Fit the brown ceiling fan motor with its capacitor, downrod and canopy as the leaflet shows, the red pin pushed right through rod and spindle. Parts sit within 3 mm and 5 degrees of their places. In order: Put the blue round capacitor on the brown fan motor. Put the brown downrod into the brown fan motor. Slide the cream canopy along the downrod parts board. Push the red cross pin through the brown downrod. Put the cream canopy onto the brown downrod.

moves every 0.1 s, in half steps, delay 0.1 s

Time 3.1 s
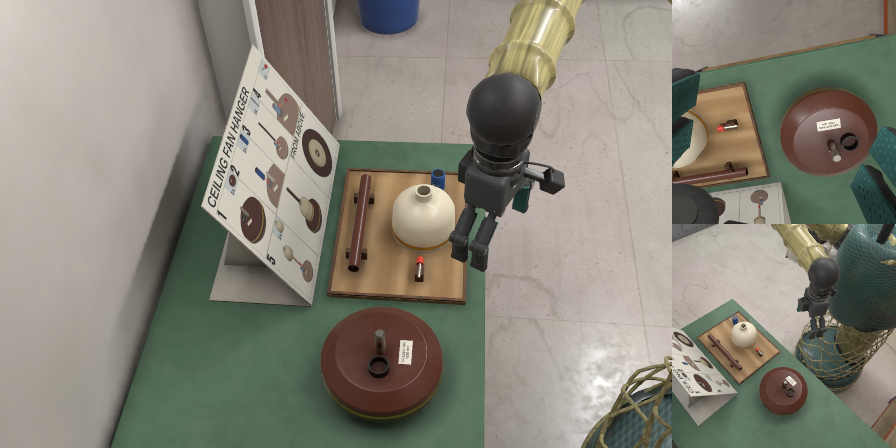C549 R536718433500600500443500418112e593658539

hold
R499504506500502500500
R499510518500504500500
R497522541500512500500
R494534563500520500500
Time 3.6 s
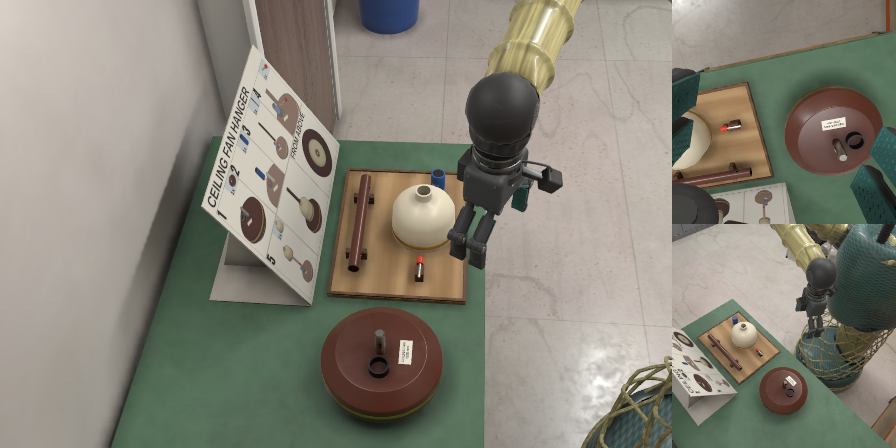C549 R536719436500600500441500419112e594659541

R491542583500526500500
R489548600500532500483
R490550610500534500500
R489550613500534500467
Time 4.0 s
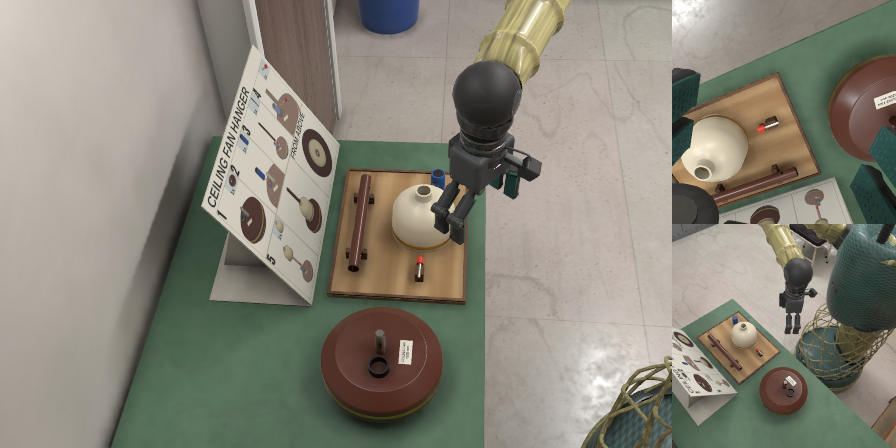C549 R534729455500600500425500434107e600663553

R490548610500534500500
R488546608500534500483
R488544611503536500500
R490546610502536499485
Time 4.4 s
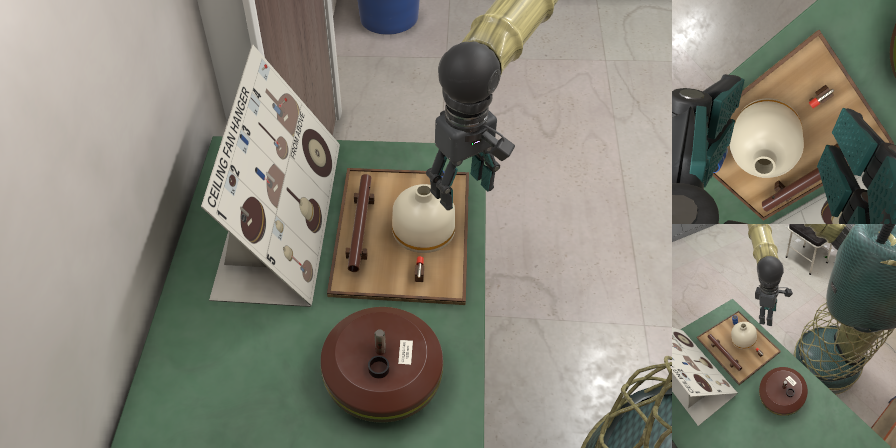C549 R531740480500600500410500456061e610668568

R488550608500534500500
R488554608501534502500
R490558604501534502500
R491566599500534500500
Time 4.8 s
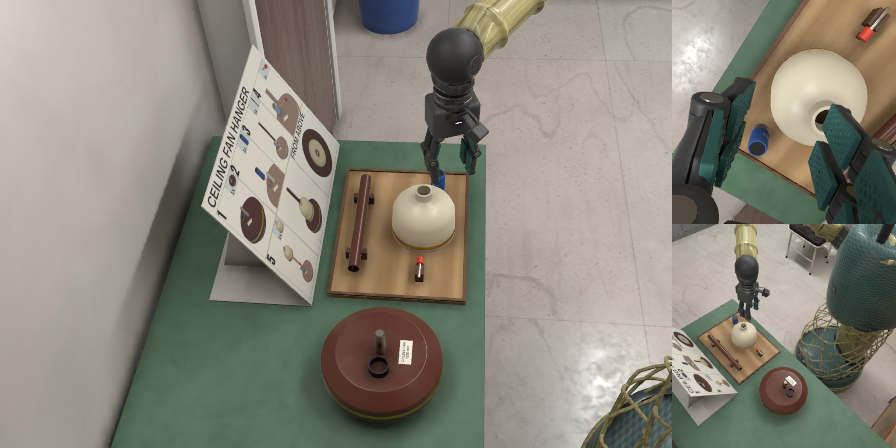C549 R529750501500600500402500478052e620674579

R492572587502532499500
R493570569503528500500
R495554545501522502500
R497534525501512502500
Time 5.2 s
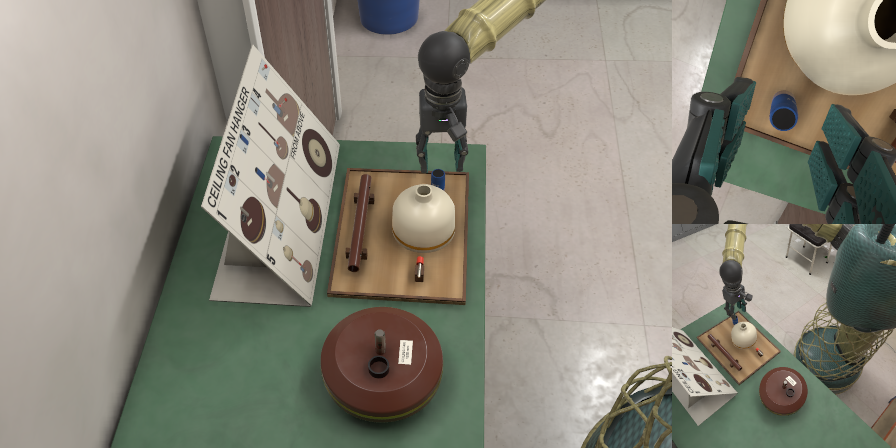C549 R527767521500600500400500504052e625682586

R498518514
R499510506500502500500
R500504500500502500500
hold
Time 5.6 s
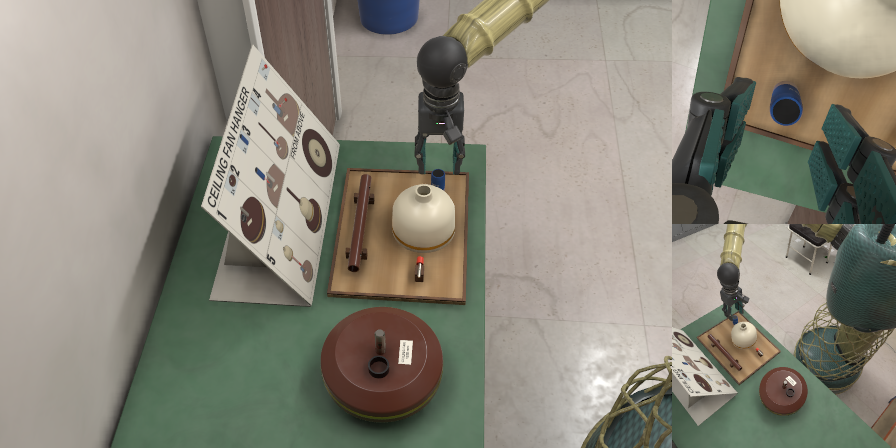C549 R527770524500600500400500508052e626684587

hold
hold
hold
R499508498
R499520498
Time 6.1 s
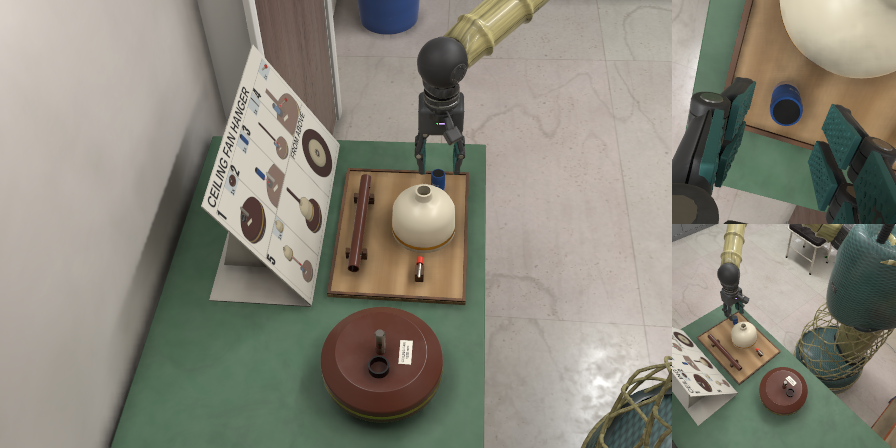C549 R527770524500600500400500508052e626684587

R499536498
R498544497
R498538497
R500522497
